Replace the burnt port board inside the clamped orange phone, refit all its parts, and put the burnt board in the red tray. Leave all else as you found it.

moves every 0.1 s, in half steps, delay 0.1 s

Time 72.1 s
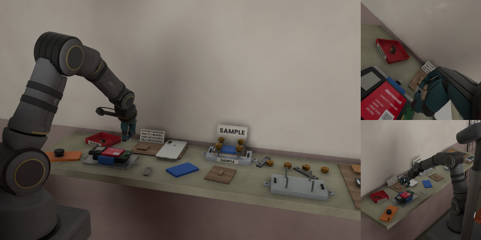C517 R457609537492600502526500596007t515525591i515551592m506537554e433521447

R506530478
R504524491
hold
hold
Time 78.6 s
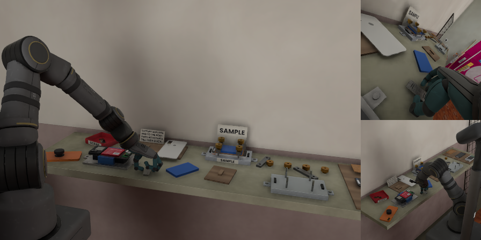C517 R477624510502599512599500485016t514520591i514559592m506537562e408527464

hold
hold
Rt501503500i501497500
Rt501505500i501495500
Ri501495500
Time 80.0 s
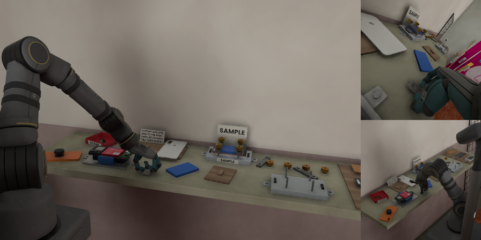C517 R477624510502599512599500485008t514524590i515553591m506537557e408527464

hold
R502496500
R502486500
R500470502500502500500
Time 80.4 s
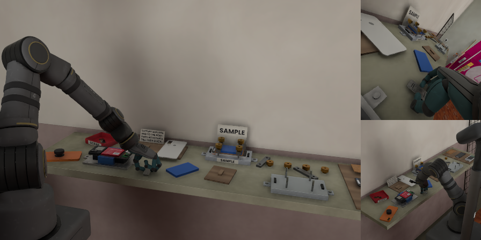C517 R477624510502599512599500485008t514525590i515553591m506537555e408527463

R497450505500504500500
R494438509500506500500
R488436513500506500500
R481444518500506500500
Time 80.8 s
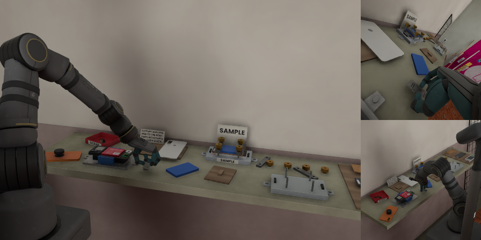C517 R476616511502599512598500482008t514525590i515553591m506537555e409523458

R474456524500506500500
R466468532500506500500
R459480539500506500500
R449490548500506500500
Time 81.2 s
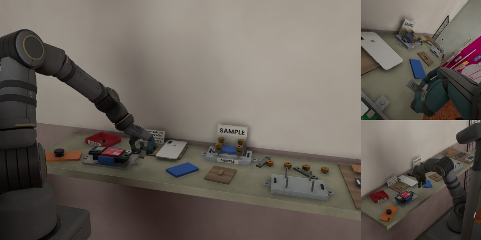C517 R471609516502599512598500479008t514525590i515553591m506537555e407522456

R441498558500508500500
R439506558500508500500
R444516553500508500500
R459524539
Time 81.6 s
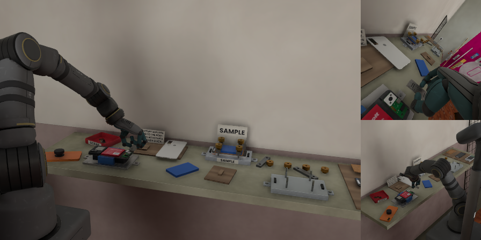C517 R462609524503599512597500475008t514525590i515553591m506537555e403526461

R474530524500504502500
R488526513
R497518503
hold
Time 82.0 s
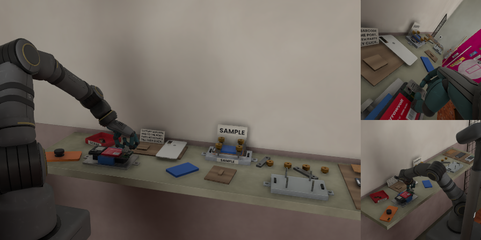C517 R457614528503599512596501473008t514525590i515553591m506537555e402529465

hold
R502500500
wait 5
R500502500494502493500
R500506502491502488500
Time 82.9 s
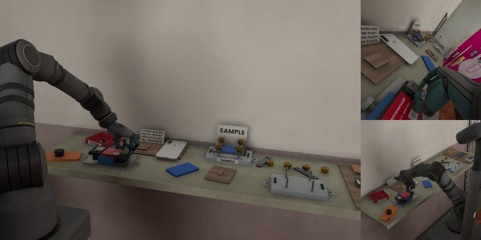C517 R457614528503599512596501473008t514525590i515553591m506537555e402529465

R500510502
R500512502
R502510500
R502510500
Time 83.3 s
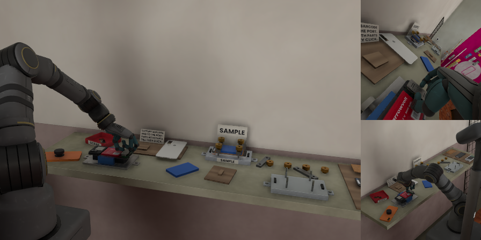C517 R457615528508599508596494472008t514525590i515553591m506537555e400531467

R502506500
hold
hold
hold
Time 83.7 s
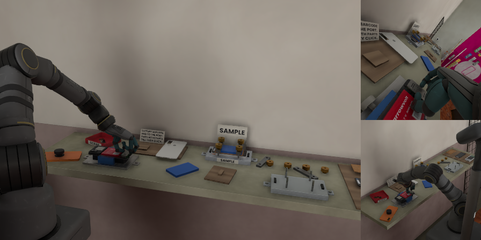C517 R457616528508599508596494472008t514525590i515553591m506537555e399532468

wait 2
R500502500500502500500
R500502500500504500500
R500504500
R502506500
R502510500
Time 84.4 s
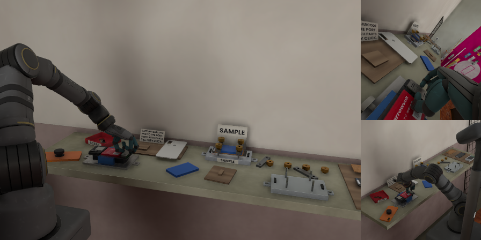C517 R457616528509599508595494470008t514525590i515553591m506537555e399532468

R502512500
R502512500498498500500
Rt500501501i500496499
hold
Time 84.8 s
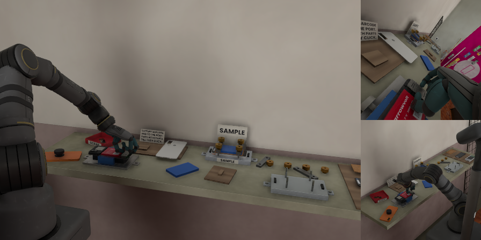C517 R457617528509599508596494471008t515525589i515553591m506537555e399532468

hold
R500506500i500498499
R500502500t501500500i501500500
Rt500499500i500501500
R502500500t500498500i500502500
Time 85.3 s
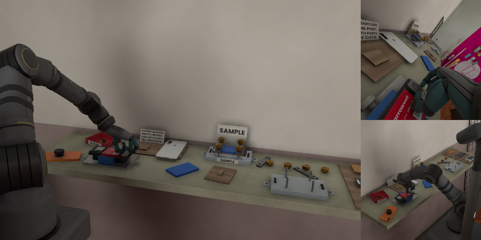C517 R457617528509599508596494471008t515525589i515554591m506537555e399532468

R502498502t500496501i500503500
R502496502
R500494502t500496500i500503500
R500494500t499496500
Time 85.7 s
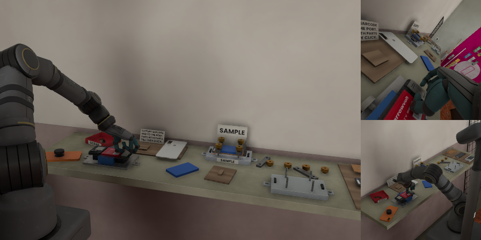C517 R457616528509599508596494471012t515522589i515557591m506537555e399532468

R500492500
R502490500t500499501i499501501m500500504
Rm500500505
Rm500500505
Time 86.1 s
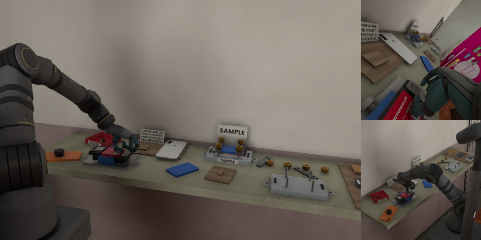C517 R457615528509599508596494471015t514520590i514558591m506537559e400531467

Rm500500504
hold
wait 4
R500486500502500500500
R498472500504498501500
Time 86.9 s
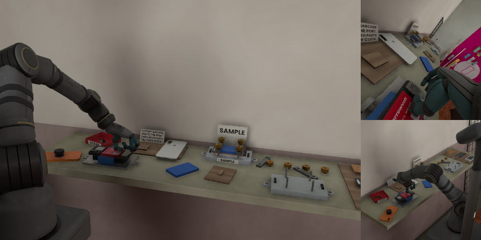C517 R457615528509599508596494471015t514520590i514558592m506537562e400531467

R488462501506494501500
R476462501508492500500
R460470502508490500500
R444478506511490502500
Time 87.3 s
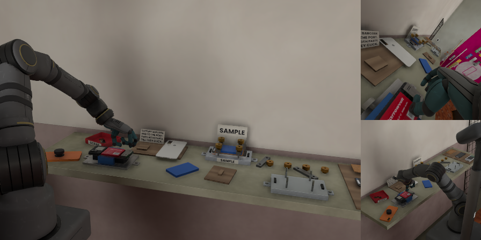C517 R455609528508599512596495474015t514520590i514558592m506537562e399527462

R426488506515486501500
R406494510519482502500
R388498510520480500500
R378498512523478501500
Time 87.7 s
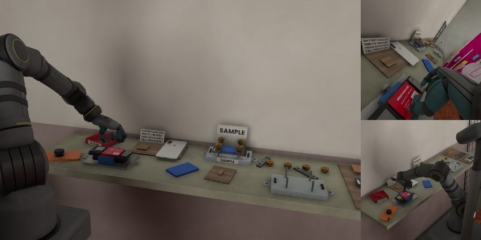C517 R439607530506597522599498483015t514520590i514558592m506537562e397524455

R371500511524478499500
R371500511524478499500
R371502511524478499500
R374502512524478499500
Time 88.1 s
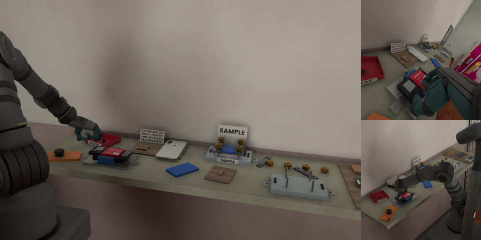C517 R418607532503593536600498496015t514520590i514558592m506537562e392522448

R384506510522480497500
R398508509520482498500
R426514508516486497500
R450518504512490498500
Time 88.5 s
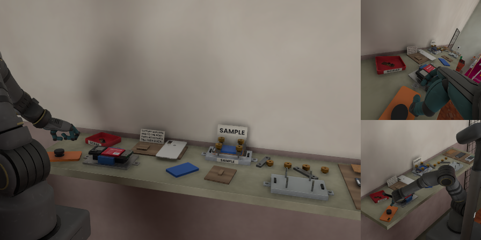C517 R400608534500588547600496506015t514520590i514558592m506537562e386524445

R476514503
hold
hold
R502500502500500502500
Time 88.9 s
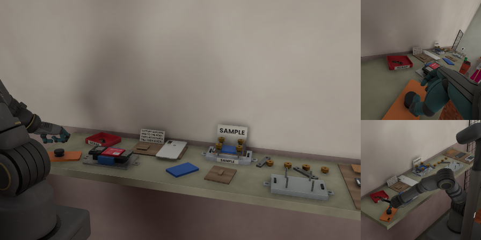C517 R396610535500587550600495508015t514520590i514558592m506537562e383525445

hold
hold
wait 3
Rt500498504i500504505m499500504
Rt500490511i500513512m499501518
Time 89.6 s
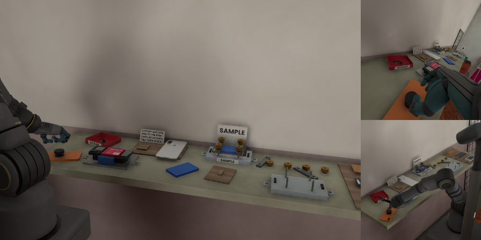C517 R396610535499587550600496508016t514519591i514559593m505537563e384525445

Rt500479514i501523513m498519536
Rt500475509i503522507m498546537
Rt499480502i504516500m499545523
Rm500531508
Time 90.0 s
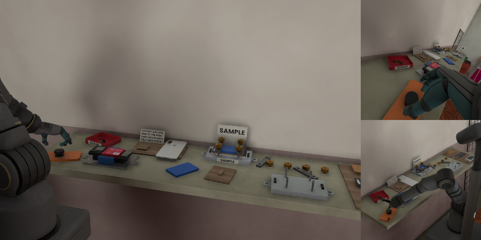C517 R396610535499587550600496508072t514494604i516585605m503573605e384525445

Rt499495499m500517500
hold
hold
R502502500i500499501m501500500
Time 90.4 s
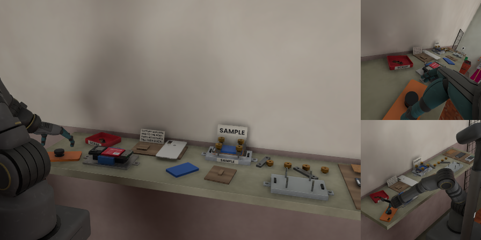C517 R396610535499587550600496508081t513489603i518589604m503589605e384525445

R502512502t500506501i500489501m500493500
R503526505t500511501i500484501m500488500
R502538510500498500500t500513501m500488500
R502544512t500513500i500490500m500488500
